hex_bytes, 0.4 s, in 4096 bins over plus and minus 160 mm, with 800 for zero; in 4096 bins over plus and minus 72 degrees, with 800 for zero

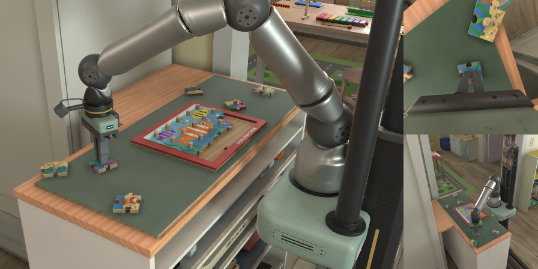R -228 610 1030, -1 100 -1, -58 0 82, 11. Base. Camera 643, 1 46 89, 100 -3 0

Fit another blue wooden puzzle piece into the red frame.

8017FF7CA7FF7F97FFFFF800800800
